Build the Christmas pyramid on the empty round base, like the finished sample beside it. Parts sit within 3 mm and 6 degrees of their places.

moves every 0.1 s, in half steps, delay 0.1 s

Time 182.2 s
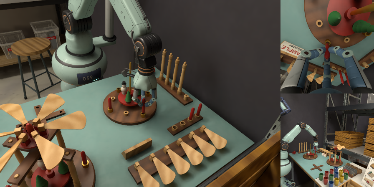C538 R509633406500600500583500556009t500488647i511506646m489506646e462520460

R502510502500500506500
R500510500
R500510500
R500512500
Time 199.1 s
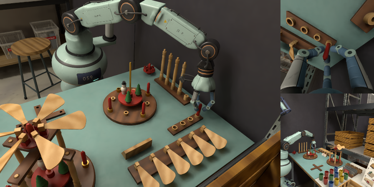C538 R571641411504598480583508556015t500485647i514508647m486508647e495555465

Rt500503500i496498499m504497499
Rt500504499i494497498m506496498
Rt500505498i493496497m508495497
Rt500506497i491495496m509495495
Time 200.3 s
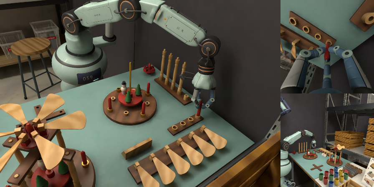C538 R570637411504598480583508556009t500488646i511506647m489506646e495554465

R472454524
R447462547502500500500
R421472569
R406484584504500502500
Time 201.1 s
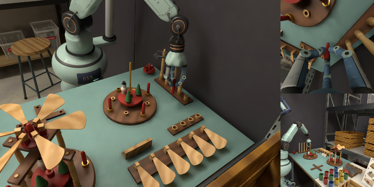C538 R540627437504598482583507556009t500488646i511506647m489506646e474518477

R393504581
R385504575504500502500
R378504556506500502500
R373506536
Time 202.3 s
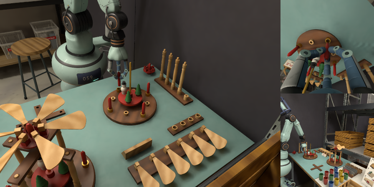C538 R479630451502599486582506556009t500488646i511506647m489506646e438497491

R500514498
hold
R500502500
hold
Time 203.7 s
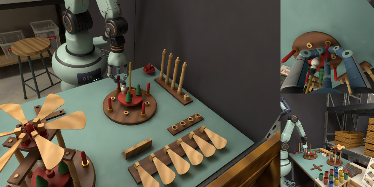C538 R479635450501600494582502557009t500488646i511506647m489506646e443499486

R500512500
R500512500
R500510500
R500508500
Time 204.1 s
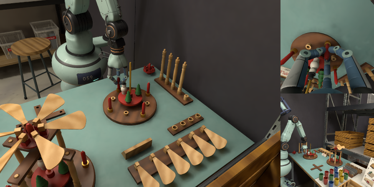C538 R479637450501600494582502557009t500488646i511506647m489506646e444500484

R500508500
hold
R500500500
hold
hold
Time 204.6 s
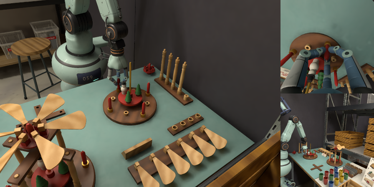C538 R479639450501600494582502557009t500488646i511506647m489506646e445501483

R500500500
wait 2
Rt500493500i506503500m493504500
Rt500488500i509505500m492505499
Rt500486499i508505499m492505499
Rt500493500i506504500m493504500
Rt500502501i500501500m499501501
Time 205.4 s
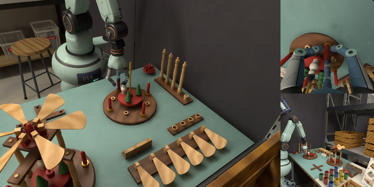C538 R479639450501600494582502557027t500476645i518510646m482510645e445501483

Rt500506501m501499501
Rt500505501i497499500m503498501
Ri498499500
hold
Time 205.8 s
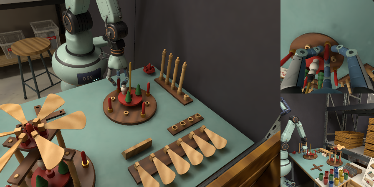C538 R479639450501600494582502557024t500480646i517510646m482510646e445501483

hold
hold
R500484500t500497500i503502500m497502500
R500466500
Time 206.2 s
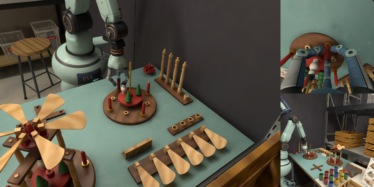C538 R479638450501600494582502557022t500481647i517510646m483510646e445501483

R500446500
R500434500
R508444501
R524460500502502500500
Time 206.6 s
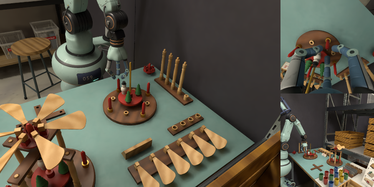C538 R479626450502600494582502557029t500478647i519511647m480511646e438497490

R556468500502506500500
R584466497502510500500
R608462499504512500500
R620458500504514500500
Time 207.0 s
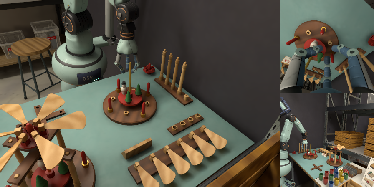C538 R493618449501600495585502552029t500478647i520512647m480511646e439497491

R626458500502516500500
R626460500502516498500
R626460500504514498500
R624462498504514498500
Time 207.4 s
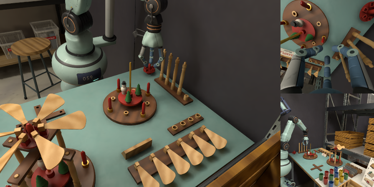C538 R520609450500600498591501542029t500478647i520512647m480511646e451502487

R620464498504514498500
R612466499502514498500
R594472500502510498500
R574480501502508498500
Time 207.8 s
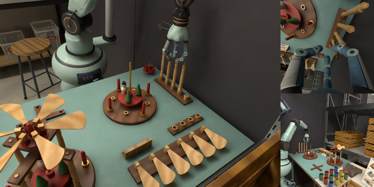C538 R545602450499600500594500533029t500478647i520512647m480511646e467511483

R552490499500506498500
R536498498500504498500
R518508499
R504514500
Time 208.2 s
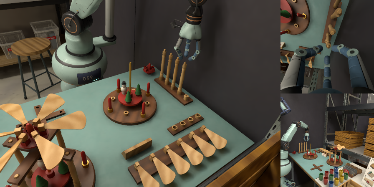C538 R556600450500600501596500529029t500478647i520512647m480511646e476518481

R500512500
hold
R500502500
hold
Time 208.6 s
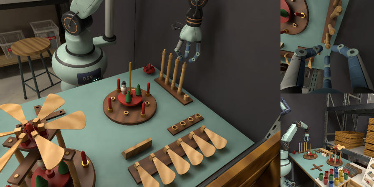C538 R556602450500600501596499529029t500478647i520512647m480511646e477518481

hold
R500508504
R500518506
R500532506498500498500
R500544502
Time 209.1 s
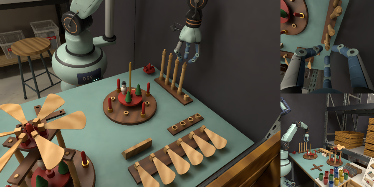C538 R556604451500600501596499529029t500478647i520512647m480511646e477518481

R500554500
R500558500
R502556500
R500550500
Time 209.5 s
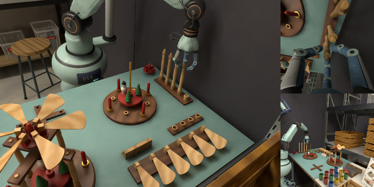C538 R556615451501600500596499529029t500478647i520512647m480511646e479521480

R500538500
R500524500
R500512500
hold
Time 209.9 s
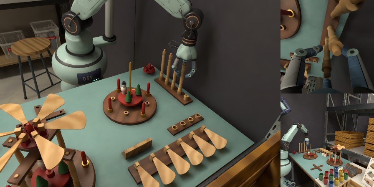C538 R556624451501600500596499529029t500478647i520512647m480511646e482523479

hold
hold
Rt500509500i492495500m508495500
hold
hold
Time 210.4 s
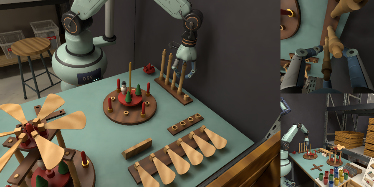C538 R556624451501600500596499529022t500481647i517510647m483510646e482523479

hold
Rt500503499i496498499m504498500
Rt500504499i494497498m506497499
Rt500505498i493496497m508496498
Rt500506498i491495497m509495498
Rt500507497i490494496m510495496
Rt500507496i489494495m511494494
hold
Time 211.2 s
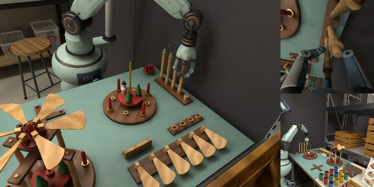C538 R556624451501600500596499529013t500486647i513507648m487507649e482523479

hold
R500490500
R500476500
R500466500
R496464496500502502500
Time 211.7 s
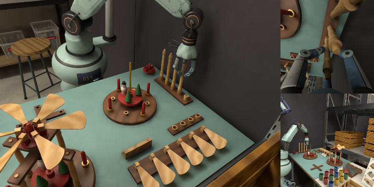C538 R556622451501600500596499529013t500485647i513507648m487507648e481523479

R489470477500504502500
R481480455500506500500
R469490426500508500500
R456496407502512500500
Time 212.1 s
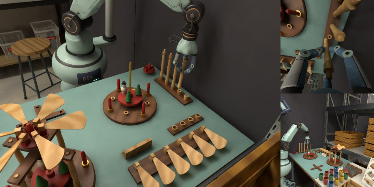C538 R554615446501600500596499527013t500485647i513507648m487507648e478521478

R438502410502514500500
R421502423500514502500
R407500452498514502500
R399500476498512500500
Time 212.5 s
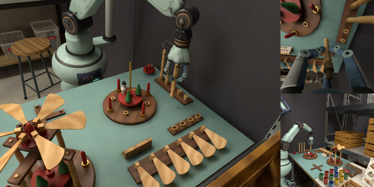C538 R541615427501600501598499518013t500485647i513507648m487507648e473520471

R408502490500510500500
R428504495500508502500
R450510497500506502500
R470512498500504502500
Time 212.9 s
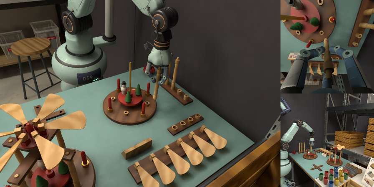C538 R522616424501600501600499510013t500485647i513507648m487507648e462512472

R486516499
R496516500
R500512500
R500506500
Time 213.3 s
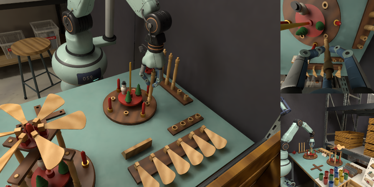C538 R518619423500600500600500508013t500485647i513507648m487507648e460512472

hold
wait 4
R498500502
R494502504502500498500
R490502503502500496500
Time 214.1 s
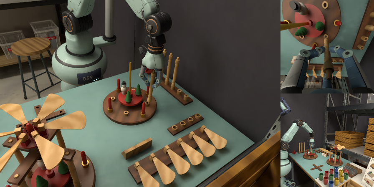C538 R518620424500600500600500508013t500485647i513507648m487507648e460512472

R490500503502500496500
R490500503502500496500
R490502505502500496500
R494506504
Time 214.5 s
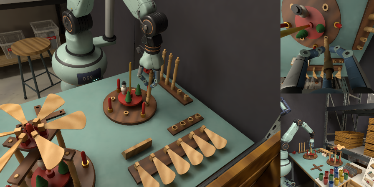C538 R515620424503600502600497508013t500485647i513507648m487507648e459511472

R498508500
R500512500
R500512500500500498500
R498512500
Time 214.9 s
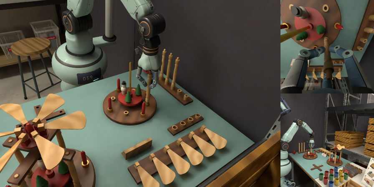C538 R515622425504600503600496508013t500485647i513507648m487507648e458511472

R496510498500500496500
R498508498
R498506500
R500506500
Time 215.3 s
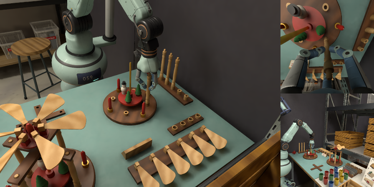C538 R514624424506600503600494508013t500485647i513507648m487507648e458511471

hold
R500500500
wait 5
Rt500494500i505503500m495503500
Rt500489500i510506500m490506500
Rt500485499i509505499m491505499
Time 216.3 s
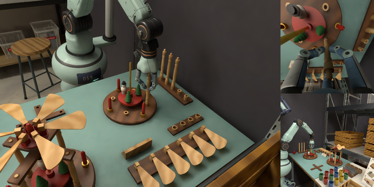C538 R514624425506600503600494508014t500485647i513507648m487507648e458511471

R500500500502500500500t500492500i507504500m493504500
Rt500501500i500501500m500501500
Rt500506501i498499500m502499500
Rt500506500m503498499
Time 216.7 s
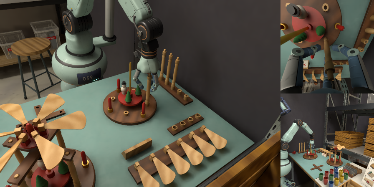C538 R514625425506600504600494508034t500473646i522512647m478512647e458511471

Ri498499499
hold
Rm501500500
hold
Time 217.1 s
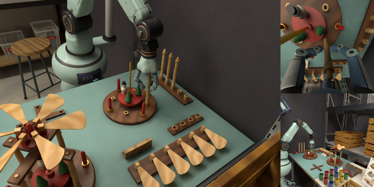C538 R514624425506600504600494508027t500479646i519511647m481510646e458511471

hold
R500484500t500499500i501501500m499501500
R500466500
R500442502498500500500
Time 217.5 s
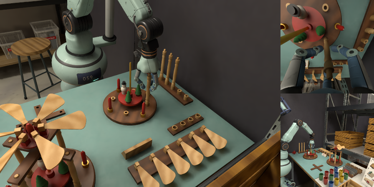C538 R514623425506600504600494508026t500479646i519511646m482511647e458511471

R500426500
R500420500
R500428502
R505448508500500502500
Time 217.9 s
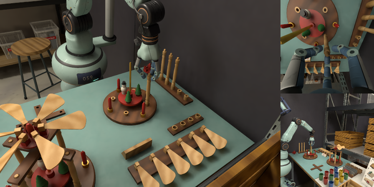C538 R514609425506600503599493508028t500478646i519511646m481511647e453506476

R517470517
R540482539500502502500
R562486562498502502500
R579490579498502504500
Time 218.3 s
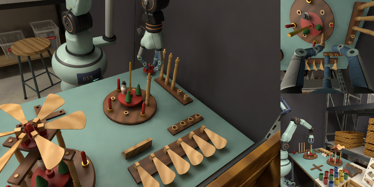C538 R519600429505600502600495507028t500478646i519511646m481511647e453505479

R586492590
R587496588500502502500
R577498581500502502500
R566500568500500502500
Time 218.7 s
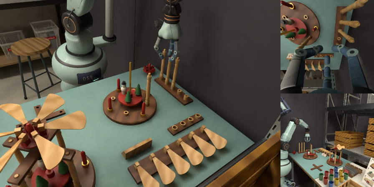C538 R536598447502600501600498506028t500478646i519511646m481511647e461507484

R553500555500500502500
R538504536
R525510524
R511512511
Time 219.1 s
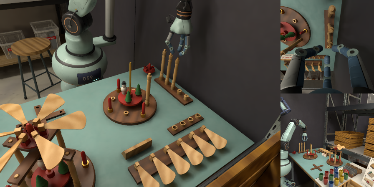C538 R548599460500600500600500506028t500478646i519511646m481511647e468510486

R502514504
R500512500
hold
R500502500
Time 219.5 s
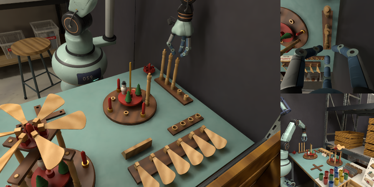C538 R549601461501600501600499506028t500478646i519511646m481511647e470511486

hold
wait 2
R498508500500502500500
R498520500
R498536500
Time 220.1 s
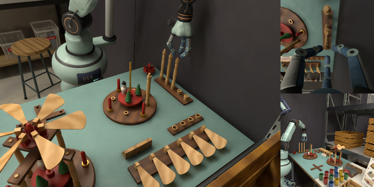C538 R549602461501600501600499505028t500478646i519511646m481511647e470511486

R500546500
R500554502
R500556502
R500556500
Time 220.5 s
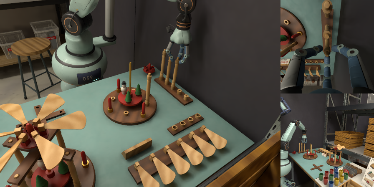C538 R549612461501600501600499505028t500478646i519511646m481511647e473513485

R500552500
R502540500
R500524500
R500512500
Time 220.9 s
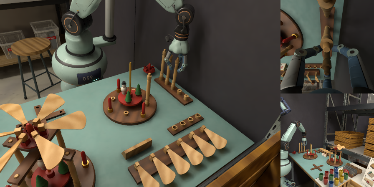C538 R549622461501600501600499505028t500478646i519511646m481511647e476516484

hold
R500500500
hold
Rt500509500i492495500m508495500
hold
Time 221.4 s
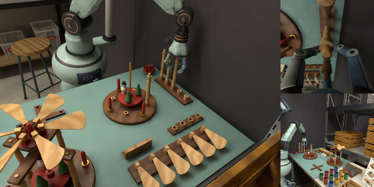C538 R549624461501600500600499505028t500478646i519511646m481511647e477517484

Rt500507500i493496500m507496500
hold
Rt500503500i495497499m505497499
Rt500505499i493496498m507496497
Rt500506498i492495497m509495496
Rt500507497i490494496m510495495
Rt500508496i489494495m511494494
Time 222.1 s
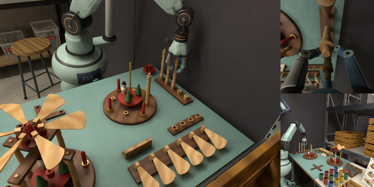C538 R549624461501600500600499505014t500485648i513507648m487508648e477517484

Ri488494494m513494493
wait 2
R500486500
R500470500
R498454500
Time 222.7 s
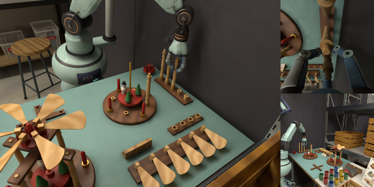C538 R549622461501600500600499505013t500486647i513507648m487508647e476516484

R494442498
R476428494
R450422491502498502500
R415436485
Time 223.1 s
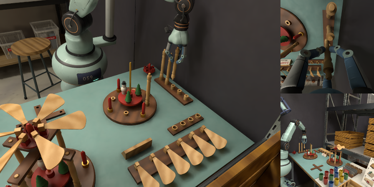C538 R546609461501600501600499505013t500486647i513507648m487508647e471512485

R387456479500498500500
R369480478500498500500
R365498477500496502500
R371514476
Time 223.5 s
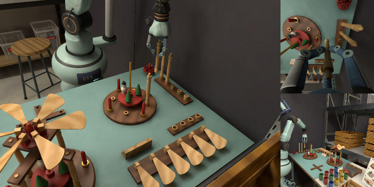C538 R521601456501600501600499507013t500486647i513507648m487508647e452501489

R383530479500498502500
R419546487500498502500
R454556493
R482558495
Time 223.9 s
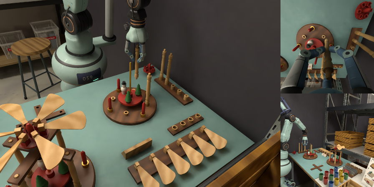C538 R500608452501600501600499508013t500486647i513507648m487508647e439497493

R496552498
R500540500
R500526500500500500500
R500516500
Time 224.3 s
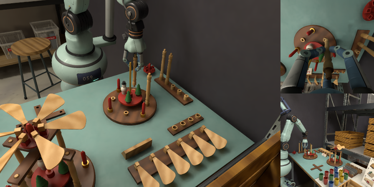C538 R499618452500600501600500508013t500486647i513507648m487508647e443498489

hold
R500502500
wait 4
R500500498
R498502494
